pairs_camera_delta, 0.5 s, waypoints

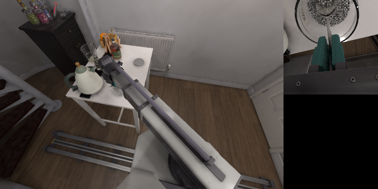R -186 -78 728, 1 49 87, 95 27 -16, 9. Base. Camera 1615, 0 -52 -85

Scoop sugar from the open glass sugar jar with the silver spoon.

position x=+0 y=-9 z=-15 grip=-9
